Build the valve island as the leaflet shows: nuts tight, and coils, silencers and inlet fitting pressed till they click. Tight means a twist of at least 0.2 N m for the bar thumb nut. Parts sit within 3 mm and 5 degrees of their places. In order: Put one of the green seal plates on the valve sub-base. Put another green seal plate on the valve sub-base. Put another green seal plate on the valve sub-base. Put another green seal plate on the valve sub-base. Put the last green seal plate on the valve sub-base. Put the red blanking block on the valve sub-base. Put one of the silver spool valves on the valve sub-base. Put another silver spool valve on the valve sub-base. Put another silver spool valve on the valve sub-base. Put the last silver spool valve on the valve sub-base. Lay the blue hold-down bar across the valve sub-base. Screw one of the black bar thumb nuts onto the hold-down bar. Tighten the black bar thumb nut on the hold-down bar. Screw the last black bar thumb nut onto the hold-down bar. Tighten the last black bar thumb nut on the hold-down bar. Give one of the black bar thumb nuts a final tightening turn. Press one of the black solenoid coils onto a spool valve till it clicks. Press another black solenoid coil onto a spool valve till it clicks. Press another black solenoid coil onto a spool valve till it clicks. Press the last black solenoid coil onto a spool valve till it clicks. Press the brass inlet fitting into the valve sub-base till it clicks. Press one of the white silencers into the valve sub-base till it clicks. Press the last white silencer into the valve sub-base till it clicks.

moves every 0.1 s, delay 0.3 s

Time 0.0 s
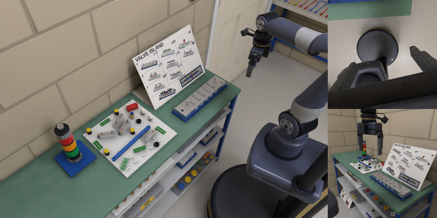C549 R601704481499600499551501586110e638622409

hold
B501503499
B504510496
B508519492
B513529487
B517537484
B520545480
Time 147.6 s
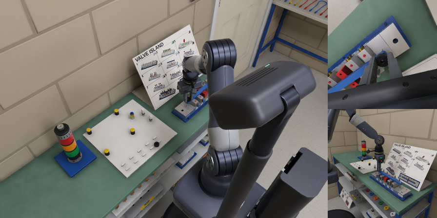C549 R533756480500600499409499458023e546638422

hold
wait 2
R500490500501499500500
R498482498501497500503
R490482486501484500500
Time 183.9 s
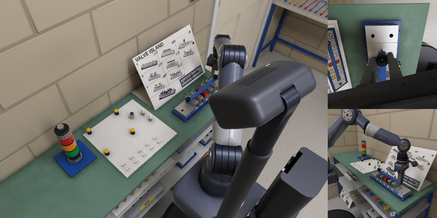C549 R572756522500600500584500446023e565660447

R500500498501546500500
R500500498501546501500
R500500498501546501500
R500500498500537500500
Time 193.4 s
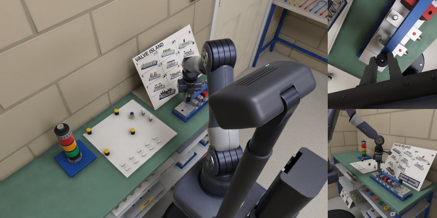C549 R533756480500600500600500495023e546638422

R500500499501546501500
R500500499500545501500
R500500499500533501500
R500500500500524500500
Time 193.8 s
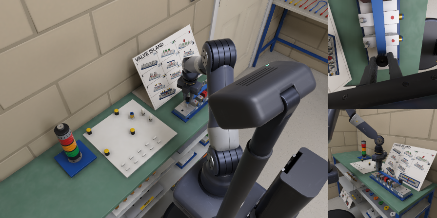C549 R533756480500600500579500439023e546637422

R500499499500493500500
R500499499
hold
hold
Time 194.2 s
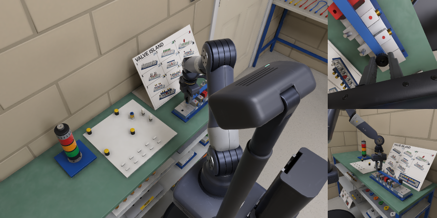C549 R533756480500600500555500417024e546638422

hold
R501500500500508500500
R501500500500515500500
R501500500500512500500
hold
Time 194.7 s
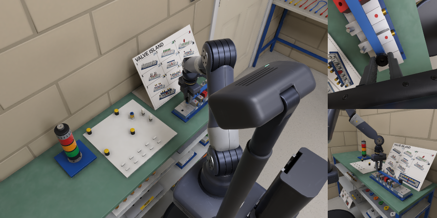C549 R533756480500600500559500420024e546637422

R500499499500502500500
hold
R500499499500502500510
hold
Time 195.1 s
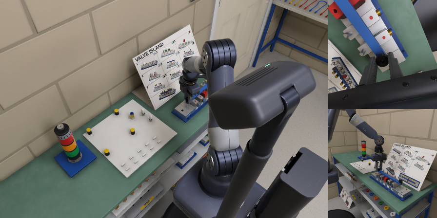C549 R533756480500600500549500413024e546638422

hold
hold
hold
hold
R500489500
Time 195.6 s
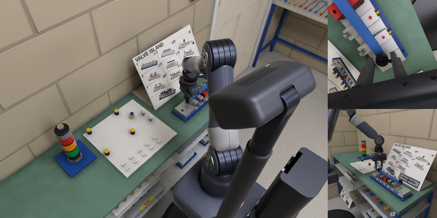C549 R533756480500600500548500412034e546637422

R497480498500498500497
R479480488500490500500
R458488476500482500500
R445493469500477500500
R443497468500476500500
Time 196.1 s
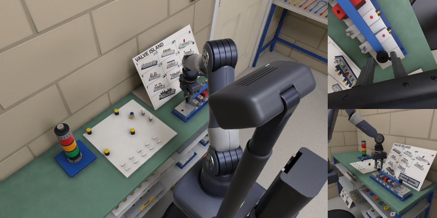C549 R531751480500600500550500414031e546635418

R441499467500474500500
R440501467500474500500
R440503467499474500500
R442505468499475501500
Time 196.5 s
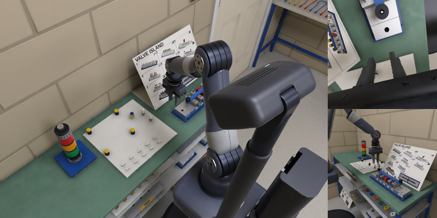C549 R508748467500600500576500435031e536633410

R445509469500476501500
R448515471500478501500
R458524477499482500500
R467531483499486500500
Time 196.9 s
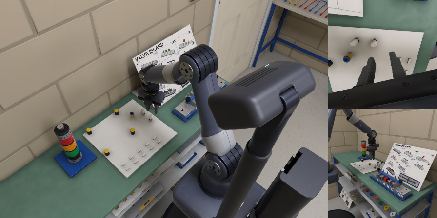C549 R486750454501600500593499464031e527634407

R481529490500491501500
R493521496
R499511499
hold
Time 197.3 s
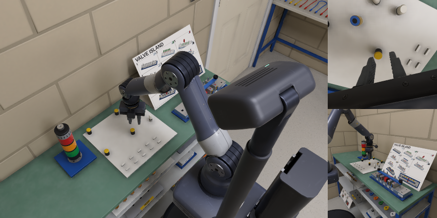C549 R466761444501600500600499493031e512643408

hold
hold
hold
R501508499
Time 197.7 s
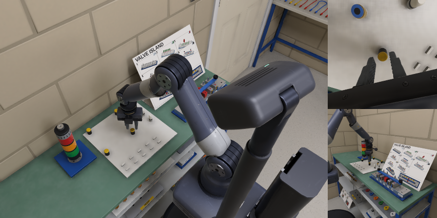C549 R465765443500600500600500495031e510644409

R501517498500499500500
R501519498
R501514499
R501507500
hold
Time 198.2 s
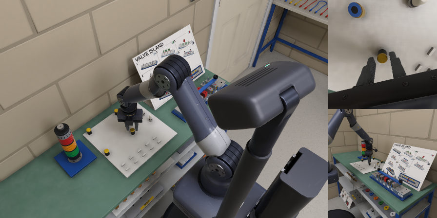C549 R465769443500600500600500495031e509646410

hold
R500499500500500500469
hold
R501500500
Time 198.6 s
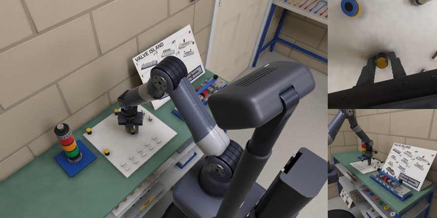C549 R465773443500600500600500495031e507648411

hold
hold
hold
R502490500
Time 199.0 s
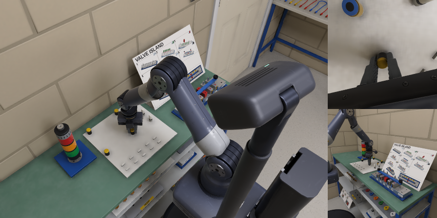C549 R465773443501600500600500495021e507648411

R503478501
R509463505500497501500
R517454511500494500500
R528456518500491500500
R538463526500487500500
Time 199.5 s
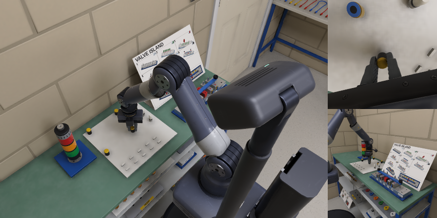C549 R465767443500600500600500496020e509646410

R546475531499485499500
R551485534500483499500
R553493536500482499500
R554497537500481499500
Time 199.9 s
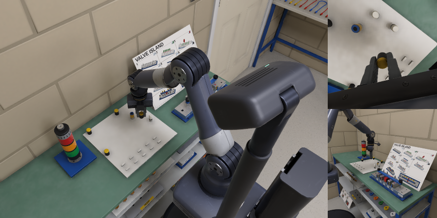C549 R478749452499600500599501512020e523636407

R554499537500481500500
R555500537501481500500
R554501536501482499500
R551502535500482499500
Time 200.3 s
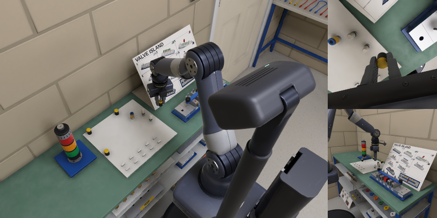C549 R504747470499600499591501542020e536634413

R545504531500484499500
R540506527500486499500
R527508519501490500500
R516509511501495500500
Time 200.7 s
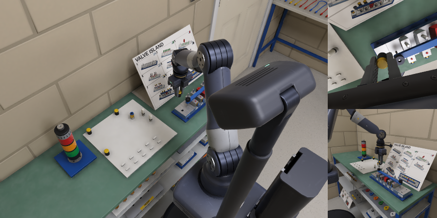C549 R524747483499600499578501562020e542636419

R506505504
R502501501500499500500
hold
R500500499
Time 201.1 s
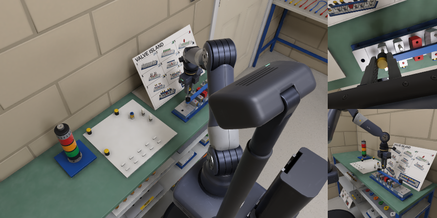C549 R534751491500600500570500571020e547639425

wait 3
R499500499
hold
hold
R501499499
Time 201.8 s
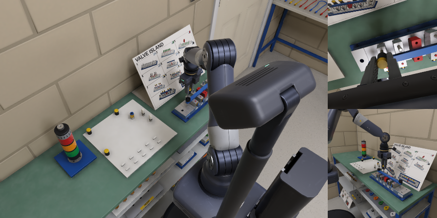C549 R534751491500600500570500572020e547640425

hold
hold
R500501500
R500503500
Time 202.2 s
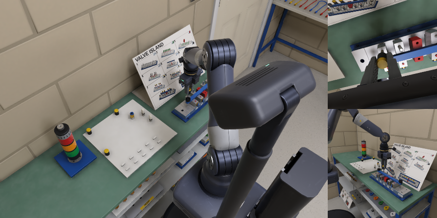C549 R534751490500600500570500572020e547640425

R500504500
R500504500
R500505500
R500505499
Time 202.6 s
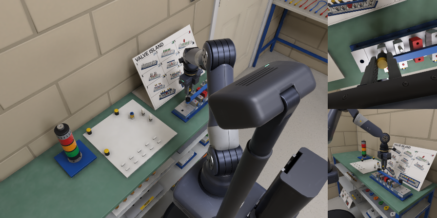C549 R534752490500600500570500572020e547640426

R500505499
R500505499
R500506499
R501505499
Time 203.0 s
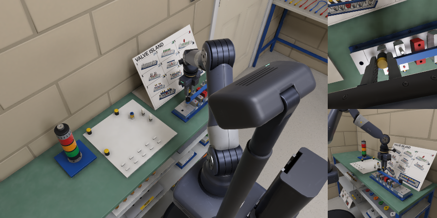C549 R533754491500600500570500572020e547641427

R501505499
R500505499
R500504499
R501504499
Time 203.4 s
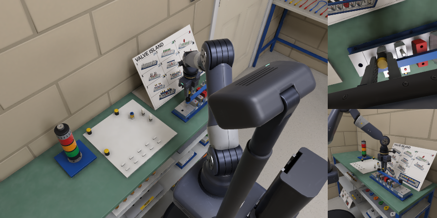C549 R533757491500600500570500572020e547642428

R501506499
R501507499
R501509499
R500510499
R501511498
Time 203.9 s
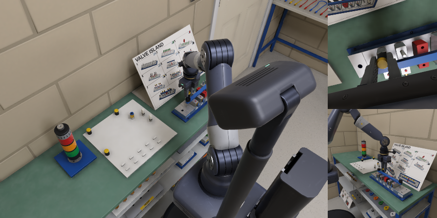C549 R533758491499600500570500572020e546642429

R500500499
hold
hold
hold
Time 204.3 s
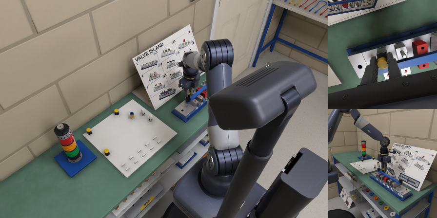C549 R533758491499600501570500572021e546642429

hold
hold
R501499498
R501498498
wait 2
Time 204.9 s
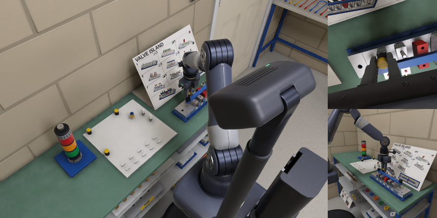C549 R533758491499600500569500572020e546642429

R500498499500500499510
R500498499500500499506
hold
hold
hold
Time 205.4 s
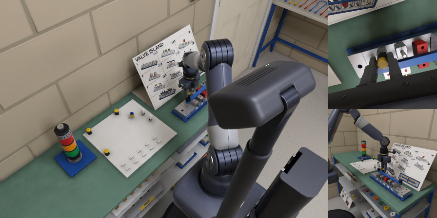C549 R533758491500600501569500572027e546642429

hold
hold
R501499499
R501499500
R501499500
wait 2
R501489499
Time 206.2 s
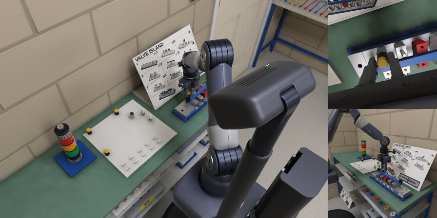C549 R534757491500600500569500572026e546642429

R499478498500500500506
R492470493
R482469485
R469479474500501500500
R457492465
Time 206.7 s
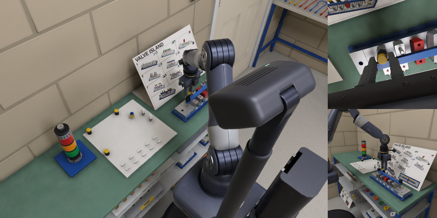C549 R533753490500600500569500572030e547640426

R451500461
R449501459499501501500
R448502458
R448503458500501501500
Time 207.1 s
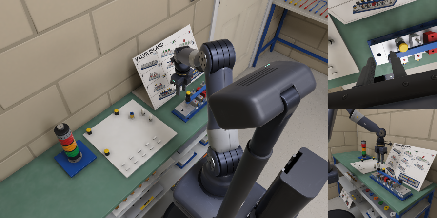C549 R521744480500600501570499571032e543634416

R447503457500501500500
R447502457500501500500
R447503458500501501500
R447503458
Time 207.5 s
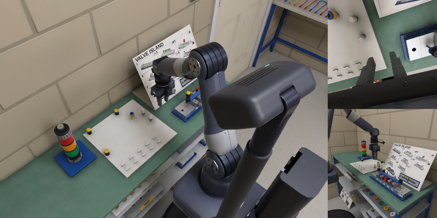C549 R499745462500600500571500570032e535632408

R447503458499501501500
R447503457499502501500
R449505459
R451508460
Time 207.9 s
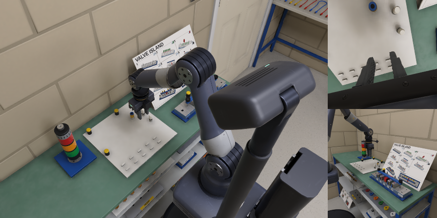C549 R476746444501600501572499569032e525633401

R454513463499501501500
R458519466
R465527473500501501500
R475531481
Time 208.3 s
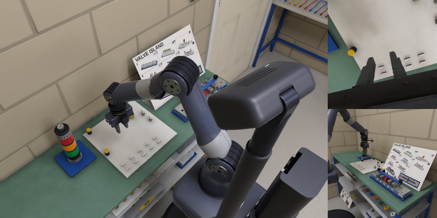C549 R454748426501600500573499568032e513637396

R486528489
R495520495
R499510499
hold
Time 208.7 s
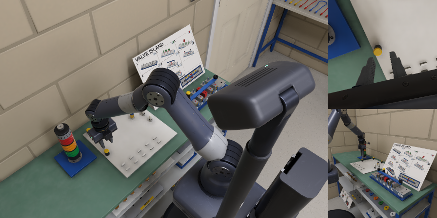C549 R438759414501600500574499567032e500646393

hold
hold
hold
hold
